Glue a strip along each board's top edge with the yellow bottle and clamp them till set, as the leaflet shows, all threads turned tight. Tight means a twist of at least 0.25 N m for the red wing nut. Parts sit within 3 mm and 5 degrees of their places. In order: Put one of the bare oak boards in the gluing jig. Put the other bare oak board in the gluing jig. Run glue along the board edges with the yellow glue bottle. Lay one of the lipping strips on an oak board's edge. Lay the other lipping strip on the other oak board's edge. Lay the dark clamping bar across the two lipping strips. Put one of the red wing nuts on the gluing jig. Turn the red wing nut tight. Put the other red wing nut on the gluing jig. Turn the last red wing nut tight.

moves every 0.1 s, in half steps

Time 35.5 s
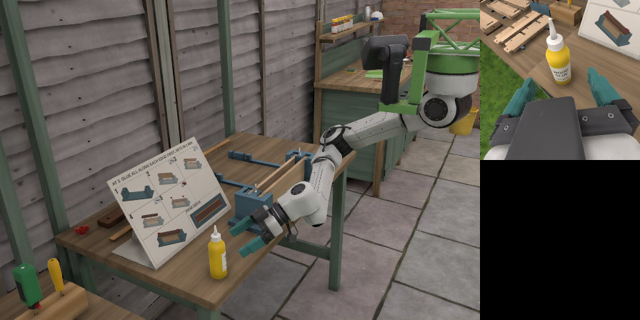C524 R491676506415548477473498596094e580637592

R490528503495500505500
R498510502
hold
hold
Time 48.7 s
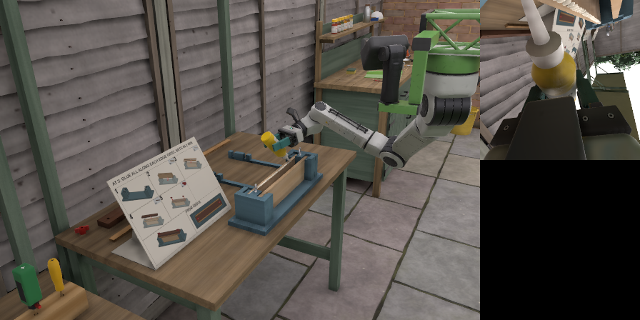C524 R521652631418521448552493415051e636652609

R527500546502500498500
R527500544502500498500
R527500544502500498500
R525500541
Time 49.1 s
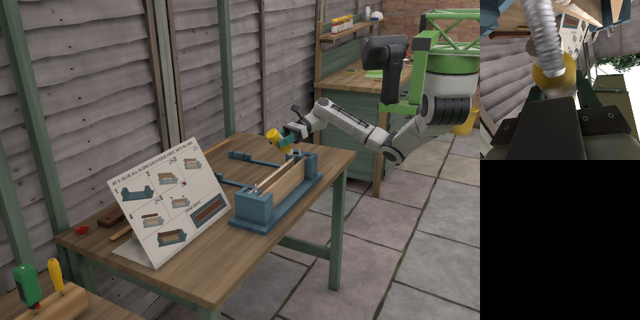C524 R527652640418523448552494415051e637649612

R520500535500500498500
R512496520
R505486507502500498500e507488509
R500466500e509486511
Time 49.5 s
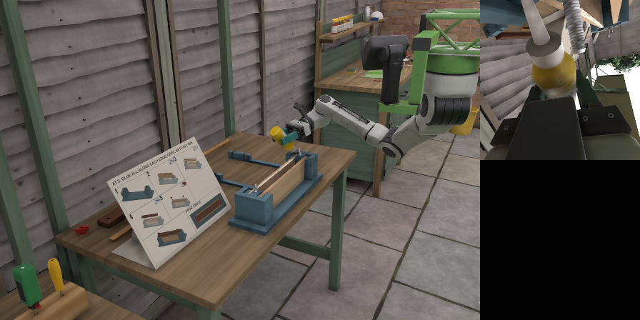C524 R530651646418524448552494415051e638646615

R500444500e508482513
R500436500e506478515
R500440498
R500462500
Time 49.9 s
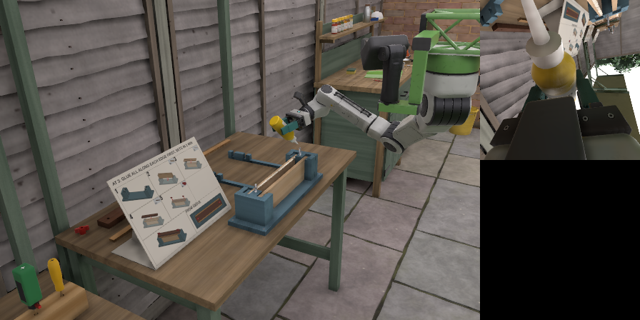C524 R531640646418525448552494415051e639641618

hold
R500498500
hold
R502498498500500502500
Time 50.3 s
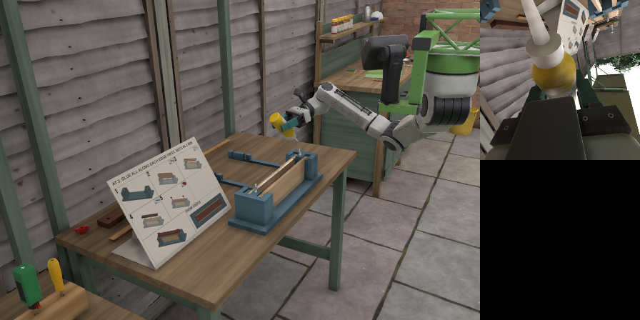C524 R530638646418525448552494415051e639641618

R509496491503498506500
R520492484507494511500
R533490474510488519500
R544490467513484524500
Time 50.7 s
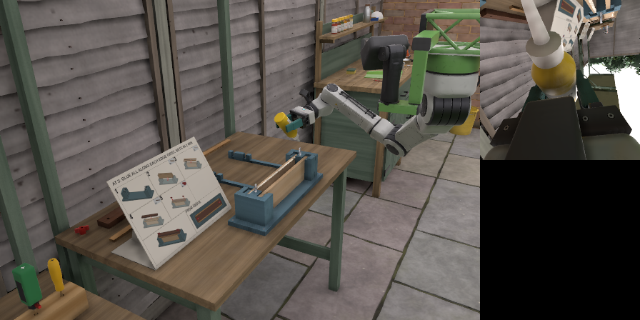C524 R536637642419519445557505418051e641644616

R547492463515482528500
R551492464515482528500
R551496464515482528500
R550502468513482526500
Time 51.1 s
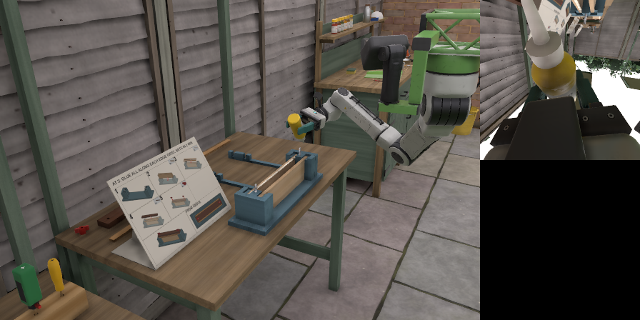C524 R546636635423510437563525427051e645651610

R537526476510486519500e513520479
R522552487506492513500e506520481
R509562493
R502556496
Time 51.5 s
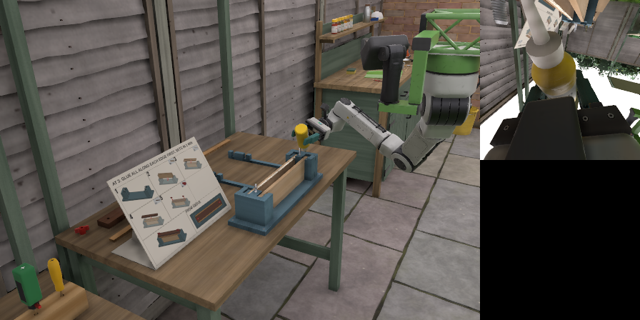C524 R550646632426506433565533431051e647656606

R500538500
R498522498
R492508485500498500500
R484500470
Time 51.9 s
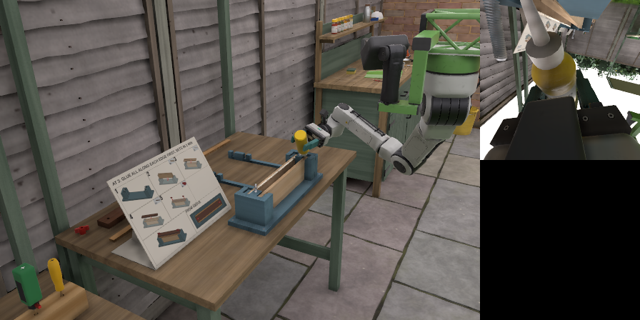C524 R549650630426507433565533432051e646658604

R477498459498500502500
R473496454496500502500
R473496454496498502500
R473496454
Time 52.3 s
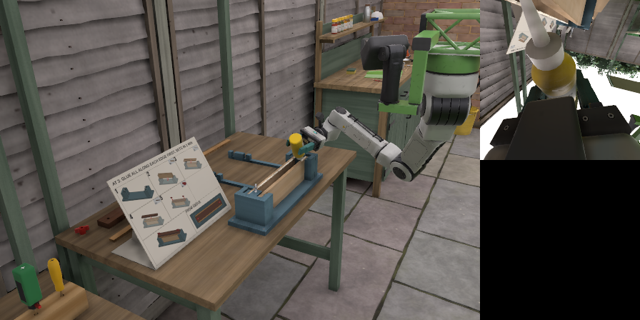C524 R543650621427505432565532432051e644662599

R475496455498500502500e496514481
R475496455498500502500
R475498455498498502500
R473498454498498502500
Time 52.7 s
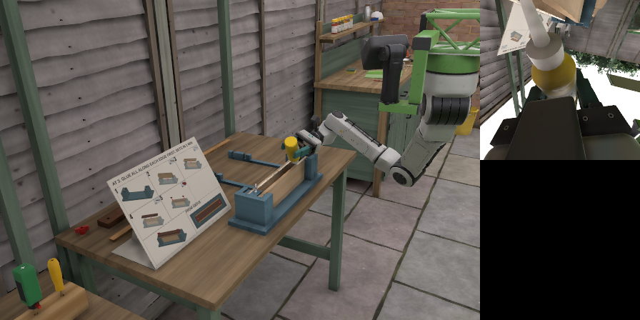C524 R538650611427503431566532432051e643665595

R473498454
R475496455498500502500
R475496455
R475496455498498502500
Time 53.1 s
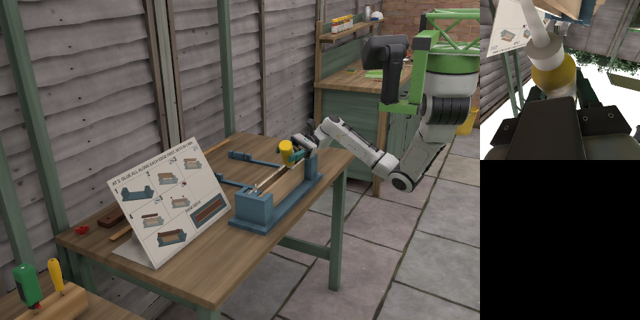C524 R532649602427501431565532431051e640668590

R473496454496498502500
R473498454
R475498455498500502500e492510485
R475496455
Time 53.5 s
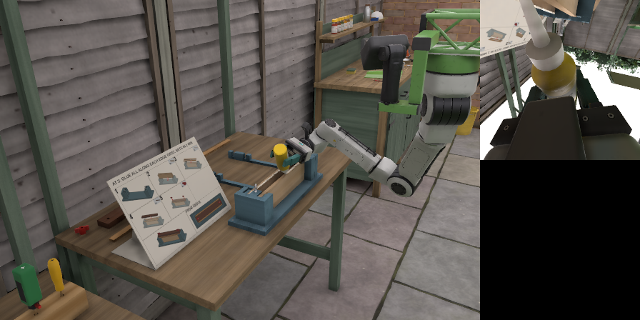C524 R527649592428499431566531432051e638670587

R475496457498498502500
R473496454498498502500
R473498454498500502500
R473498454498500502500
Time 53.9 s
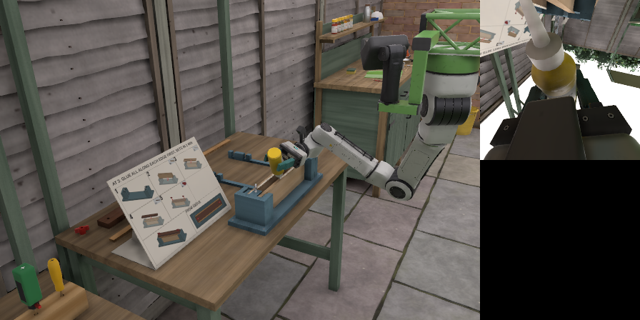C524 R521649584429498430566531432051e635672583

R475496455498498502500
R475496455498498502500
R475496455498500502500
R475498457498500502500e491502491
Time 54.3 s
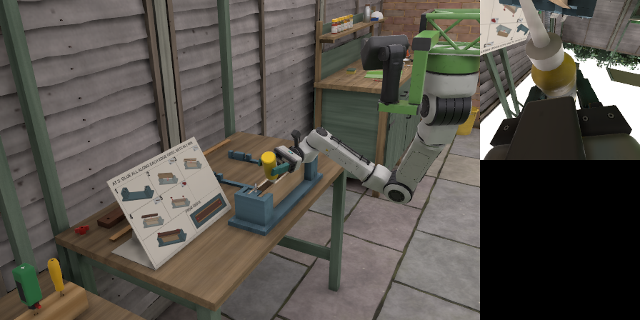C524 R516648574430496429567531432051e632673580

R475498457498500502500
R473498454498498502500
R473496454
R475496457498500502500
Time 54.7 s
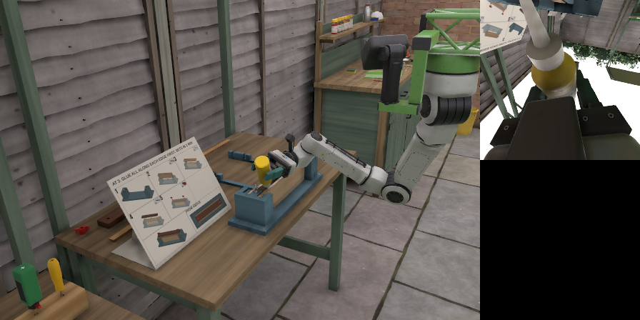C524 R510648565430494429567530432051e629673579

R475496455496500502500
R475498455
R477498459498500502500
R480496465
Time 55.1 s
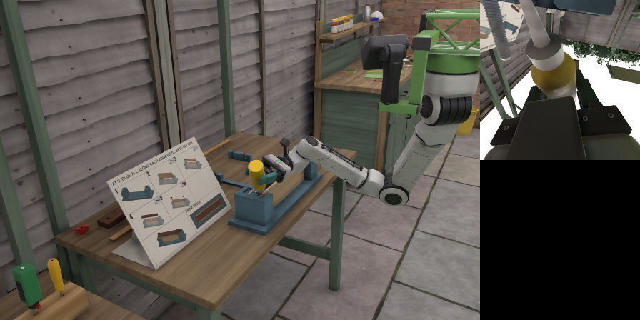C524 R504647555431492428567530432051e626674577

R488494480
R497486494
R502466500e495490522
R500446500e492486531
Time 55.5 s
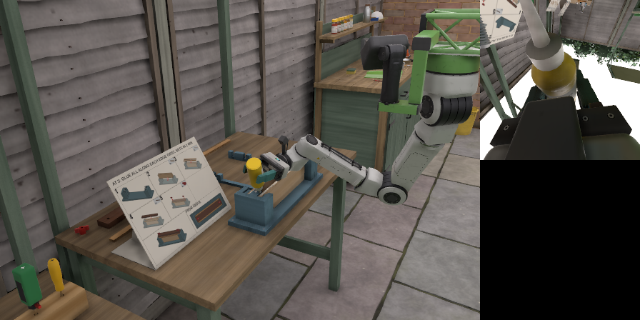C524 R503644553431492429567530432051e625673578

R500436502e488484531
R500440500
R502462500
R502486500
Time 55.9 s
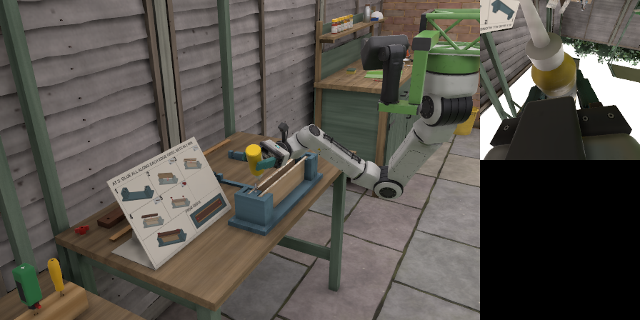C524 R503633553430492429567530432051e623670583

hold
R500498500
R498498502
R492498515497502494500
R486498533494506487500
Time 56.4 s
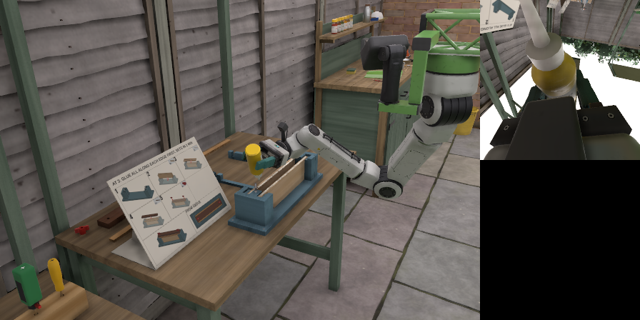C524 R503633555430492429567528431051e623670584

R480498552490510481500
R472500565489514476500
R469502577487518472500
R468504579487518472500
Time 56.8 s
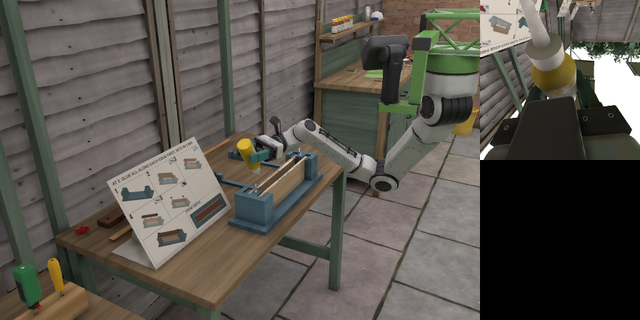C524 R497633568423499436563511423051e621666590

R471506577487516472500e489470539
R473512573487516474500e492472535
R481534554490512481500
R490558529495508489500
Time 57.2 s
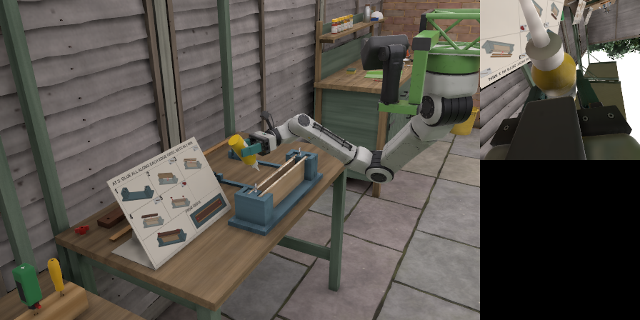C524 R492637582417508444555493417051e619661596

R497564510
R500554504
R500536502
R502522502
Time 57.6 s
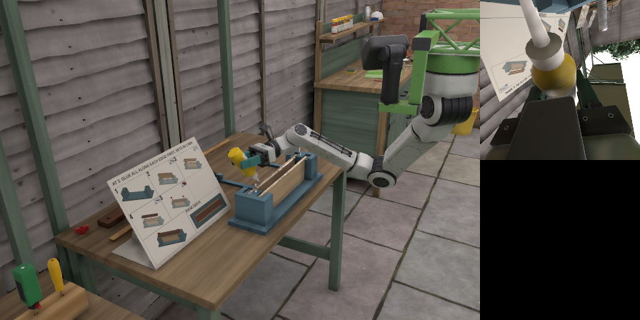C524 R491648584417509446554492416051e620664592

R508510513500500498500
R517502528
R523500539502500498500
R527500542e518490520
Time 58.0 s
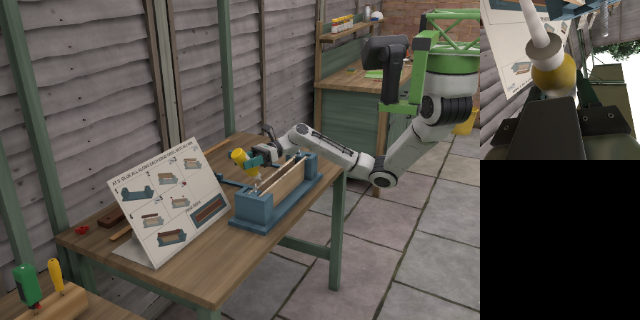C524 R494650589417510446553492416051e622664592

R527500544502498498500e518490520
R527500546e514490518
R525500543502500496500
R527500542
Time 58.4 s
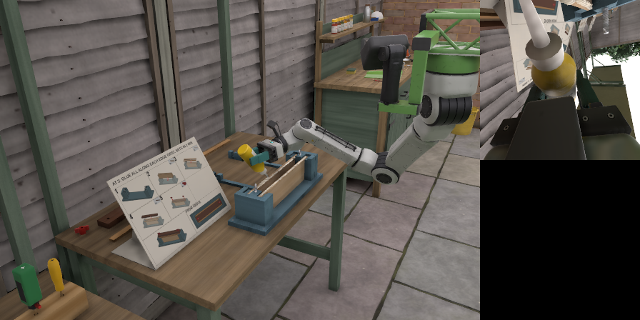C524 R499650597417512445554492416051e625662596

R527500544502500498500
R527500546502500498500
R525500545
R525502543502500498500
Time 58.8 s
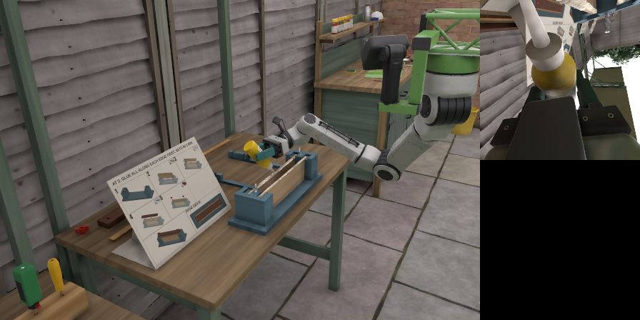C524 R505651608417514446553492416051e628661599

R527502542
R527500544502500498500
R527500546502500496500e513484522
R525500543e513482524
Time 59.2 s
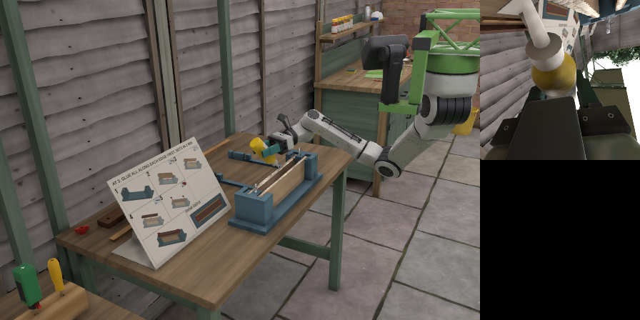C524 R511651617417517446553493416051e630658602

R527500544502500498500
R527502544502500498500
R527500544
R525500543502500498500
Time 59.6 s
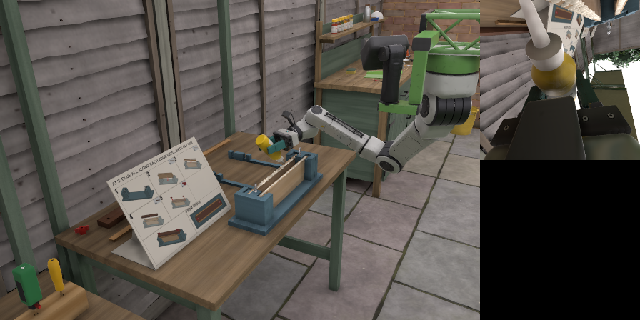C524 R517652626418518446553493416051e632656606

R525500545
R527500544502500498500
R527500544502500496500
R527502544
